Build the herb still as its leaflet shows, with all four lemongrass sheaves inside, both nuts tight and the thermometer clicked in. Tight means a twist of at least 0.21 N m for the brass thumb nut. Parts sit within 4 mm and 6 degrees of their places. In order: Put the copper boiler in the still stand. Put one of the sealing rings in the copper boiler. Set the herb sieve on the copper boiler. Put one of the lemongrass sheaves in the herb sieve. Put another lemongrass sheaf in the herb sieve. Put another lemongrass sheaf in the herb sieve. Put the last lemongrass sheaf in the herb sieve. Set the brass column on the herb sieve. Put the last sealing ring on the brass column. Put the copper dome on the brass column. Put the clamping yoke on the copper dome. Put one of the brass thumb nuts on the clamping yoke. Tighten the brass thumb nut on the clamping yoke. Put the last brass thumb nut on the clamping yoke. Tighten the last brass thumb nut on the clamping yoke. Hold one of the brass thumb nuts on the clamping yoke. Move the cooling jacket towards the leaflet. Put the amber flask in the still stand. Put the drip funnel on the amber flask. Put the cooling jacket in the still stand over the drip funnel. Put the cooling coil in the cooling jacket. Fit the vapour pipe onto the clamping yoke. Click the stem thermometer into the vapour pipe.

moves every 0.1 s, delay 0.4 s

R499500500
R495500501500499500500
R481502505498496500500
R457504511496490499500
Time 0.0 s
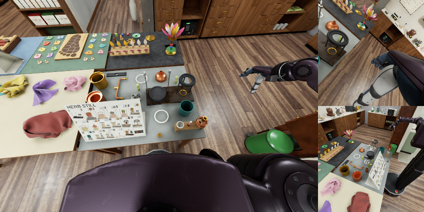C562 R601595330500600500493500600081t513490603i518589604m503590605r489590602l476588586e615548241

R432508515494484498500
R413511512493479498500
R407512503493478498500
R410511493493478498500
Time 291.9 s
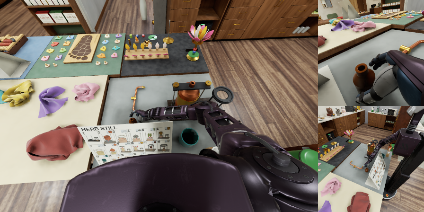C562 R456668311438567459445500583066t512500604i520578605m505578605r492534555l482534549e548602293

Rt500505500i500495500m500495500l501499501
hold
Rt500505500i500495500m500495500
Rt500505500i500495500m500495500
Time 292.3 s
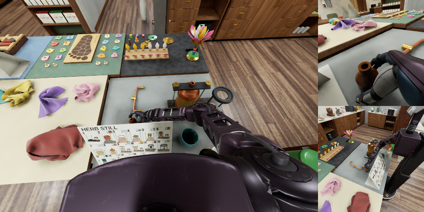C562 R455668310438567459445500583066t512500604i520578605m505578605r492534555l482534549e548603293

Rt500505500i500495500m500495500
Rt500505500i500495500m500495500
Rt500504500i500495500m500495500
R500500499500500501500t500499500i500495500m500495500
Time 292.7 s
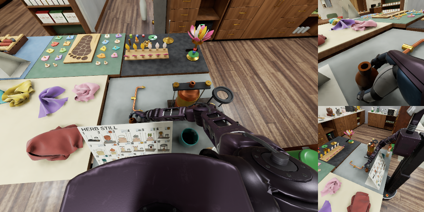C562 R455668310438567459445500583055t512505604i520573605m505573605r492534556l482533550e548603293

Ri500495500m501500500
Ri500495500m500501500
Rt500504500i500499500m500498499
Rt501514499i500496499m500493498r500500498l500500499
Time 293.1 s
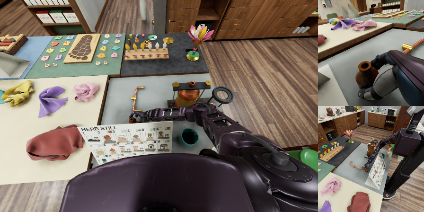C562 R455668310438567459445500583045t512509605i520566605m505567606r492534556l482533550e548603293

Rt501523497i499492499m500489498l500500498
Rt502524496i499489498m500489498r500500497
R499499500t501524495i499487497m500488497l501500498
R499496500m500487497r500500498l501500498
R499491500r500500498
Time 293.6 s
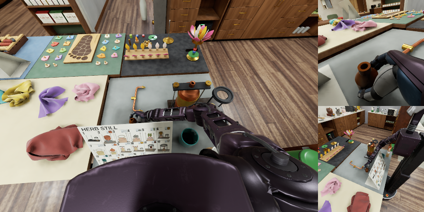C562 R455668310437566459445500583044t513509605i520564605m505565605r492534555l482533550e548603293

R499481499t502524496i498488498m499488497r500500498l500500498
R499474499
R500480499t503525495r500500498l500500498
hold
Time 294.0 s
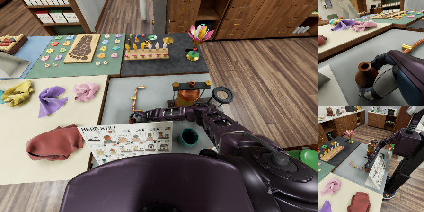C562 R455667310438566459445500584041t512510604i520563605m506564605r492534552l483533547e549602293

hold
Rr500501498l500501499
hold
hold
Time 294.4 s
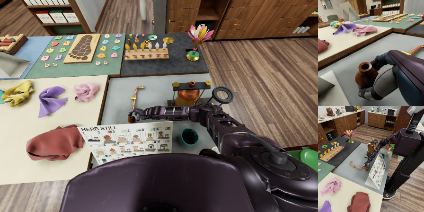C562 R455660310438567459445500583041t512510605i520563605m505564605r492534550l482533545e553603292

R499482499
R499465499
R499456499
R499456500
R499456500e510489508
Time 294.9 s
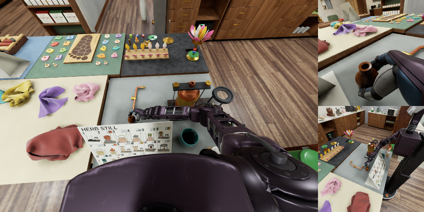C562 R455660310437566459445500583041t513510605i520563605m505564605r492535548l482534543e553603292

R499460499e507488509
R499474499e504492506
Re501496503
hold
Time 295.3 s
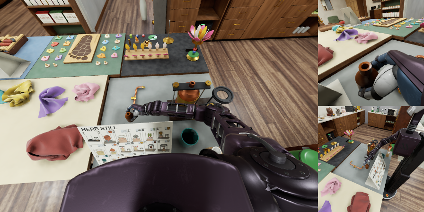C562 R455643310438567459445500584041t513510605i520563605m505564605r492535548l482534543e559601291

hold
hold
hold
R498500499
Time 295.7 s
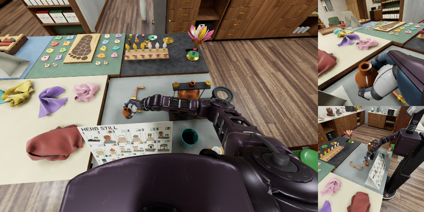C562 R455632310438567459445500584041t513510605i520563605m505564605r492535548l482534543e561598294

hold
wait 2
R499498499
R499491499e500491500
R499483500t501524495r500501499l500501499e500482500
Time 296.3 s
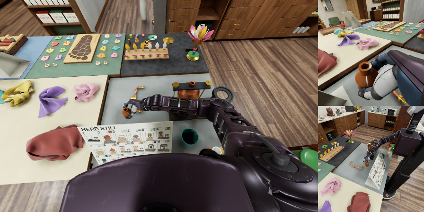C562 R455632310437566459445500583041t513510605i520563605m505564605r492535548l482534543e561598294

R499476500e500476501
R499474499e501477501
R500475499e501478501
R499478499e500479500
R499484499e499480499
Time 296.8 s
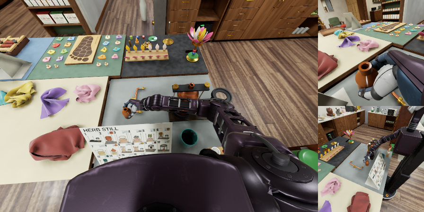C562 R455632310437566459445500583041t512510604i520563605m505564605r492535547l482535543e561599294

R499493499e499488499
hold
hold
hold
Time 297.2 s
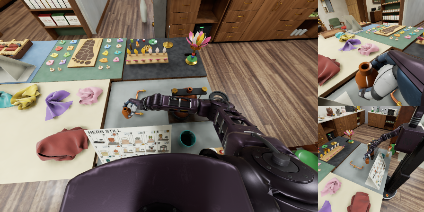C562 R455632310437566459445500583041t512510604i520563605m505564605r492535547l482535542e561598294

hold
hold
Re498509492
Re497517485
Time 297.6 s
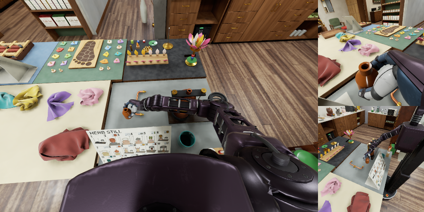C562 R455633310437566459445500583041t512510604i520563605m505564605r492535547l482535542e561598294

R499500499e495520481
Re494519481
Re495514485
hold
hold
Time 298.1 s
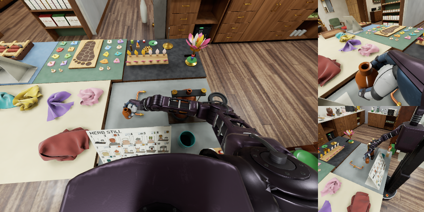C562 R455633310437566459445500583041t512510604i520563605m505564605r492535547l482535542e560601291

R518489499500508499500
R538480498500516499500
R552481497501520500500
R556488496501520500500
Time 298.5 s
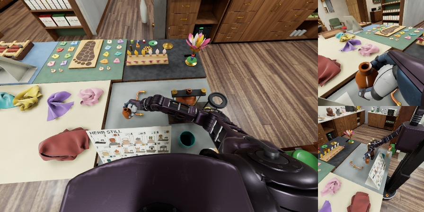C562 R455633310437566459445500583041t512510604i520563605m505564605r492535547l482535542e558607285

R556493497500520500500
R555494498500520500500
R555494498500520499500
R556493498500520499500
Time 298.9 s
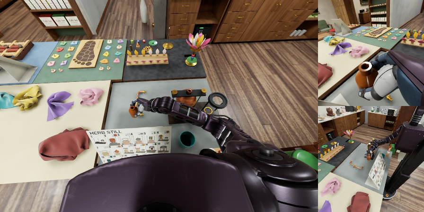C562 R471626310431567474464499593041t512510604i520563605m505564605r492535547l482535542e573609271

R555494497500519500500
R555495498500519500500e532474462
R555497498500520500500e529472463
R556499498500520499500
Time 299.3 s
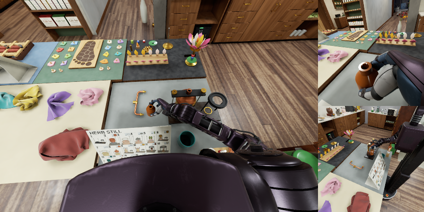C562 R492624310427567492489500599041t512510604i520563605m505564605r492535547l482535542e585606258

R556501498500520499500
R555504499500520500500
R554507499500520500500
R555510499500521499500
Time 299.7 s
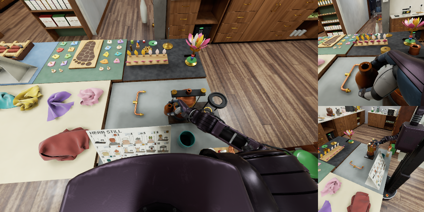C562 R515622310427567513517500599041t512510604i520563605m505564605r492535547l482535542e598597242

R554512499500521499500
R554513499500520499500e490497467
R554513499500520499500e490499472
R554514499500521499500e488504476
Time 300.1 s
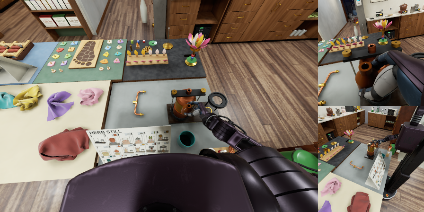C562 R539623310434568532544500590041t512510604i520563605m505564605r492535547l482535542e604586226

R554514499500521500500e486508480
R554515499500521500500e485511485
R551520500500520499500e484516491
R548527500500521499500e480523496
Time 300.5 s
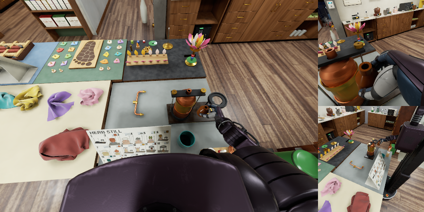C562 R565629310448568551570499572041t512510604i520563605m505564605r492535547l482535542e599585211

R538536500500521499500e471534501
R526545500500521499500e461543506
R512552504500521499500e450550514
R501553511500520500500e445550524
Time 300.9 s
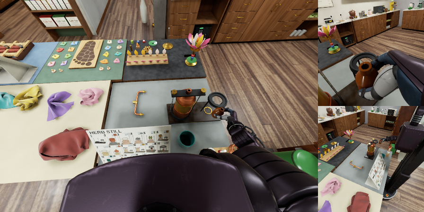C562 R588636310465568564587499549041t512510604i520563605m505564605r492535547l482535542e593591206

R494541527500516500500e455543538
R492530543499511500500e468532551
R494525550499506500500e478522556
R495526547e484514553
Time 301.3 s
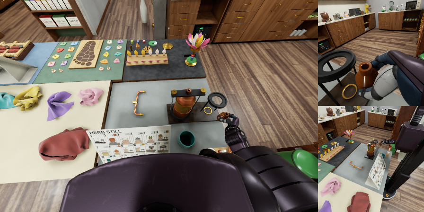C562 R598652311483568571597498525041t512510604i520563605m505564605r492535547l482535542e580605209

R495524540e487509548
R496520532e489505541
R497512518500500500500e493501525
R498504506e498500509
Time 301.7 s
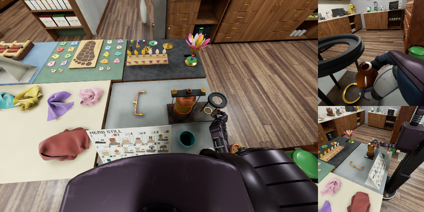C562 R597668328495568573600498508041t512510604i520563605m505564605r492535547l482535542e564620233

R498500500
hold
hold
hold
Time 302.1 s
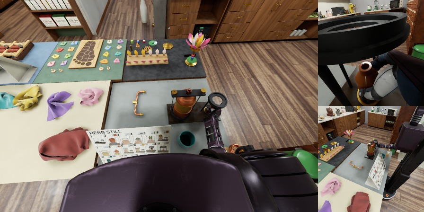C562 R597675339496568573600498508041t512510604i520563605m505564605r492535547l482535542e561622244

Rt503524495m500488496r499501500
R500499500
hold
hold
R499499500
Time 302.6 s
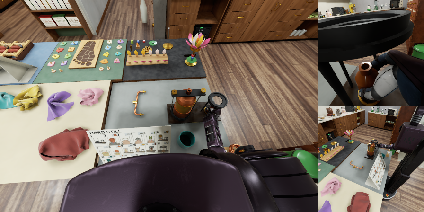C562 R596675339495569573600498508041t512510604i520563605m505564605r492536547l482535542e561622244

hold
R498500500
R497503499
R497505499
R498507499
R499508500499500500500
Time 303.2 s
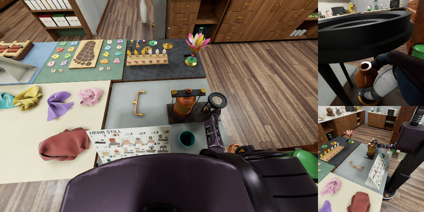C562 R596675339495569573600498508041t513510604i520563605m505564605r491536547l482535542e561622244

R500508500
R500506500
hold
Rt501524496
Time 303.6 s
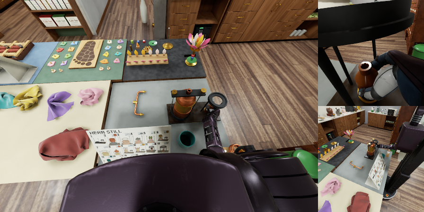C562 R596678339495569573600498508041t513510604i520563605m505564605r491536547l482535542e559622245

hold
hold
R499500500t500513499i500494499m500494499
Rt500501500i500501500m500500501
Rt500498500i500502500m500502500
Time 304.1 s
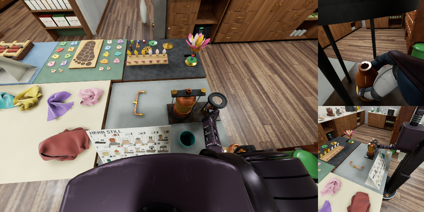C562 R596680339495569572600498508042t513509605i520563605m505564605r491536547l482535542e559622247

Rt500496500i500504500m500504500
Rt500491500i500512500m500510500r500500501l500500501
Rt500493500m500510500r500500503l500498504
Rt500498500i500506500m500506500r500499504l500499503
Rr500498506l501499505
hold
Rl501499503
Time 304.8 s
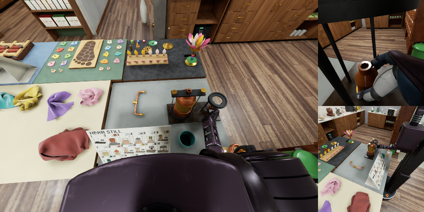C562 R596680339495569572600498508060t513501605i520575606m505574606r491536548l482534544e558622247

Rr500500502
Rl500500501
Rl500500501
R500500488
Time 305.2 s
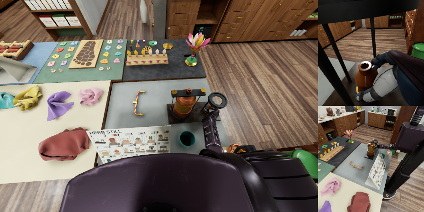C562 R596680339495569572600498508061t513502605i520576606m505575605r491534555l482533549e558622247

R501500468
R502500453e504499454
R502499449e504496452
R502499461e501495464
R500500481e499497483
hold
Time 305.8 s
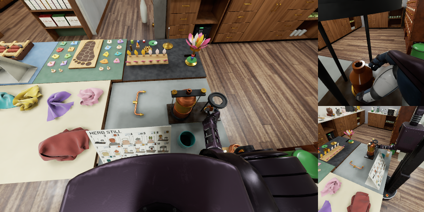C562 R596680333496569572600498508061t513502605i520576606m505575605r491534555l482533550e559622240

hold
hold
hold
hold
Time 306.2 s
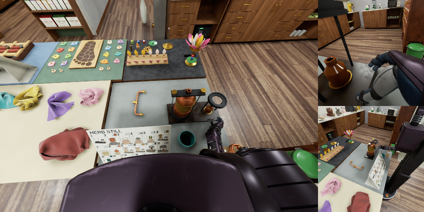C562 R597680318495569572600498508061t513502605i520576606m505575605r491534555l482533550e559621227

Rt499499500i499502500m500496499
Rt499495500i497507500m499481492
Rt500491499i495511499m499468477
Rt500489498i494510498m500469466
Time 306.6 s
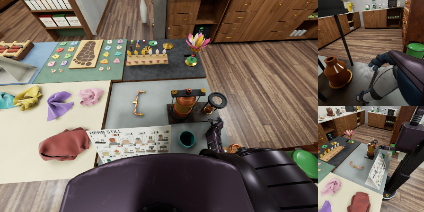C562 R597680317495569572600498508061t513502605i520576606m505575605r491534555l482533550e559621226

Rm503482468
hold
hold
Ri500501500m500500497
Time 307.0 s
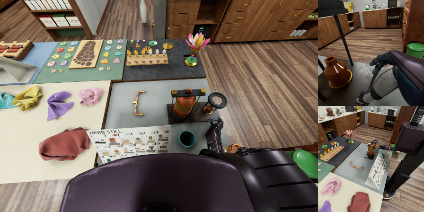C562 R597680317495569572600498508059t512497605i517583605m502555596r491534555l482533550e559621226

hold
R495493496502498501500t500510502i500490502m500500499
R486481487507493503500i500488502
R479470479510488505500t500509501i500493501
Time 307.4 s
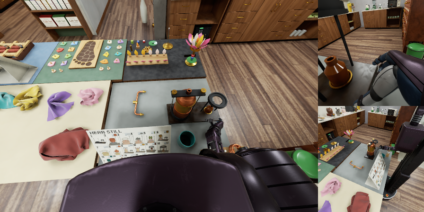C562 R597680317495569572600498508061t512490603i513589604m505537563r491534555l482533550e559621226

R476466476511486505500t500502500
R476465477512486505500t500508501i500493501m500500499r500500499l500500499
R476466478512487506500t500503500i500497500m500499500r500499500l501500500
R475466478512487506500t500511500i500490500m500500498r500500499l500500499
